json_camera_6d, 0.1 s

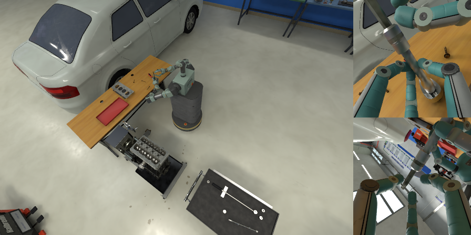R -317 -673 2224, -96 26 -5, 25 83 -50, 35, tips 0 -26 147, 22 13 147, -22 13 146. L -347 -616 2308, -25 -80 54, 96 -27 6, 8, tips 0 20 146, 6 -6 145, -5 -6 146. Base. Camera 2515, -9 -49 -87
{"right": {"position": [-0.317, -0.673, 2.224], "rotation": [0.087, 0.498, 0.863, 0.253, 0.827, -0.503], "gripper": 0.035, "thumb": [0.000, -0.026, 0.147], "index": [0.022, 0.013, 0.147], "middle": [-0.022, 0.013, 0.146]}, "left": {"position": [-0.347, -0.616, 2.308], "rotation": [-0.097, -0.532, -0.841, 0.962, -0.265, 0.057], "gripper": 0.008, "thumb": [0.000, 0.020, 0.146], "index": [0.006, -0.006, 0.145], "middle": [-0.005, -0.006, 0.146]}, "base": [0.000, 0.000, 0.000]}

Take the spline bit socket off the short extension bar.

{"right": {"position": [-0.317, -0.673, 2.224], "rotation": [0.087, 0.498, 0.863, 0.253, 0.827, -0.502], "gripper": 0.036, "thumb": [0.000, -0.026, 0.146], "index": [0.022, 0.013, 0.147], "middle": [-0.022, 0.013, 0.147]}, "left": {"position": [-0.346, -0.616, 2.308], "rotation": [-0.097, -0.532, -0.841, 0.963, -0.264, 0.056], "gripper": 0.038, "thumb": [0.000, -0.013, 0.125], "index": [-0.028, 0.016, 0.109], "middle": [0.029, 0.018, 0.108]}, "base": [0.000, 0.000, 0.000]}
